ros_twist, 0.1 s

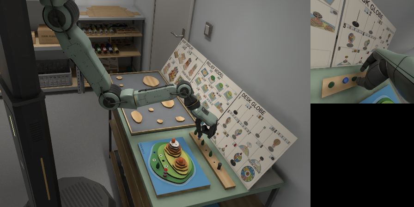R 571 -440 85, 2 -5 -100, 48 -87 6, 12, tips 19 34 148, 21 78 150, 8 52 90, -14 48 79. Base. Camera -315 -1066 904, 55 64 -54, 79 -61 8

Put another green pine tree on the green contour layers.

twist: {linear: {x: -0.001, y: 0.007, z: -0.036}, angular: {x: 0.00, y: 0.00, z: 0.00}}
gripper: {position: 0.012}
thumb: {thumb_x: 0.000, thumb_y: 0.000, thumb_z: 0.000}
index: {index_x: 0.000, index_y: 0.000, index_z: 0.000}
middle: {middle_x: 0.000, middle_y: 0.000, middle_z: 0.000}
ring: {ring_x: 0.000, ring_y: 0.000, ring_z: 0.000}
cmd_vel: {linear: {x: 0.000, y: 0.000}, angular: {z: 0.00}}
